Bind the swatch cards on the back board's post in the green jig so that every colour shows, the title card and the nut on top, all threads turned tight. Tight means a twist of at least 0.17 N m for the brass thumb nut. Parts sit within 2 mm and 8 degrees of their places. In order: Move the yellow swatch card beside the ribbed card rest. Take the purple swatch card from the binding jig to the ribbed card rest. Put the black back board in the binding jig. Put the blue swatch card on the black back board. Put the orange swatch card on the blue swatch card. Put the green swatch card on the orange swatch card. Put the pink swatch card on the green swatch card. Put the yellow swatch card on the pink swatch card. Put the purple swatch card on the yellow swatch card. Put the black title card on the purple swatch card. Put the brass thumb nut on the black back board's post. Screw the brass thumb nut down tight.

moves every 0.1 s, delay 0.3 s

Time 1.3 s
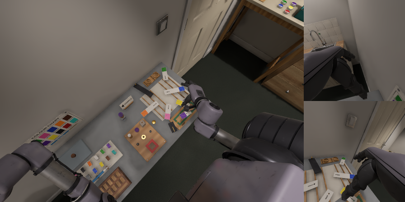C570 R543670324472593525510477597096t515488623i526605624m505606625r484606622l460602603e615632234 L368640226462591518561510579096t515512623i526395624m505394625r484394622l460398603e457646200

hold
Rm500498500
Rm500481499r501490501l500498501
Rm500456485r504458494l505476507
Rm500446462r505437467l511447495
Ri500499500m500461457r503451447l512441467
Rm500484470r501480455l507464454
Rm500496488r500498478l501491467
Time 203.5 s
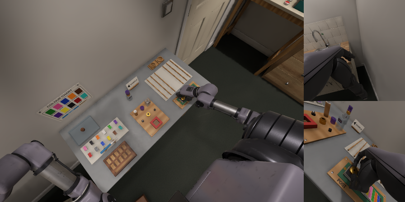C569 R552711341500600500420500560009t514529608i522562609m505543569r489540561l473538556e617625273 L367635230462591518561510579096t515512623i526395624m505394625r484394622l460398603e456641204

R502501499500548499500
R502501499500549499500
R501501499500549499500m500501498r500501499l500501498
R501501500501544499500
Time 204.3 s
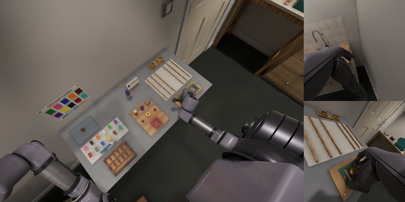C569 R552711340500600500535500594009t513528608i522561610m505544563r488542556l472539551e594642253 L367634230462591518561510579096t515512623i526395624m505394625r484394622l460398603e456641204

R501501499499530499500
R501501500499530500500
R500501500500531500500
R500501500500525499500
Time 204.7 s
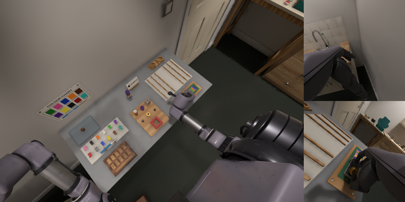C569 R552711340500600501571500570010t513528608i522561610m505545563r488543556l472540551e582646255 L367635230462591518561510579096t515512623i526395624m505394625r484394622l460398603e456641204

R500501500499518499500
R501501500499512500500
R501501500499511500500
R501501500499511499500
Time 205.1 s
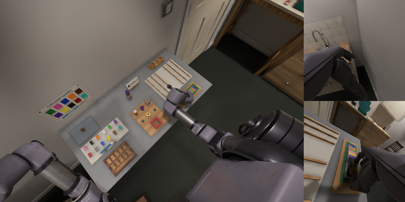C569 R552711339500600501592500539010t513528608i522561610m505545563r488543556l472540551e574648261 L367635230462591518561510579096t515512623i526395624m505394625r484394622l460398603e456641204

R501501500499511499500
R501501500499510500500
R501501500500510500500t508517493
R501501500500510500500
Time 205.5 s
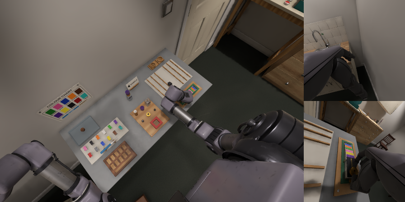C569 R552711339500600500597500525010t512528608i522561610m505545563r488543556l472540551e571648264 L367635230462591518561510579096t515512623i526395624m505394625r484394622l460398603e456641204

R500501500499510500500
R500500501500498500500
hold
hold
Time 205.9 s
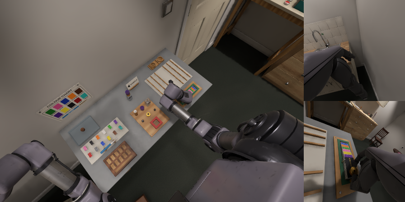C569 R552711339500600501599500511010t512528608i522561610m505545563r488543556l472540551e569648267 L367635230462591518561510579096t515512623i526395624m505394625r484394622l460398603e456641204

hold
hold
R501500501500499500500t505513495i499489493
R501500502500498500500t502504499i500496499
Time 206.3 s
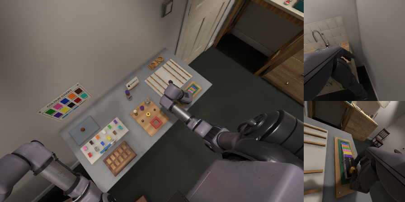C569 R552711339500600501599500515010t513528608i522561610m505545563r488543556l472540551e569648266 L367635230462591518561510579096t515512623i526395624m505394625r484394622l460398603e456641204

R501500502500497500500t500499500i500501500
R501500502499497500500
R501500501499497500500t500499500i500501500
R500500501500495500500t501499500i500501500
R500499501500490500500t501496500i500504500
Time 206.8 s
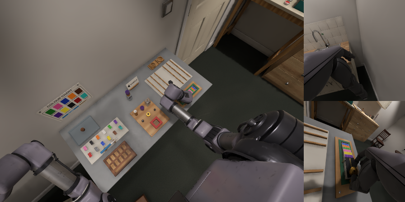C569 R552711339500600501599500517011t513527608i522561610m505545563r488543556l472540551e570648266 L367635230462591518561510579096t515512623i526395624m505394625r484394622l460398603e456641204

R501499501500482500500t502494499i501507500m500499504r500499503l500499503
R502499501499467500500t502495499m500498507r500498506l501498505
R501500501499451500500t502499500m500498507r500497507l501498506
R501500501500443500500t501503501m500500506r500499505
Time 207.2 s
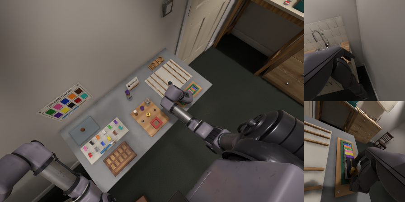C569 R552711339500600501597500525015t513524609i522563610m505545563r488543556l472540551e571648264 L367635230462591518561510579096t515512623i526395624m505394625r484394622l460398603e456641204

R501500502500441501500m500500504r500500504l500499503
R501500502500442501500t500502500
R499499502501442501500r500500502
R499499501501441501500m500500501l500500501
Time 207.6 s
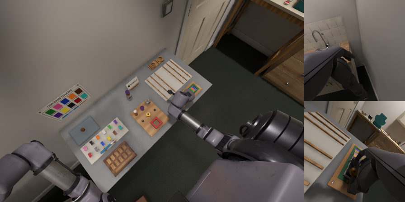C569 R552710340500600500565500576020t515521608i523569610m505543571r489540563l473538557e583646255 L367635230462591518561510579096t515512623i526395624m505394625r484394622l460398603e456641204

R499499501500442501500
R499499502500445501500
R499499502500450501500
R499499501500452501500
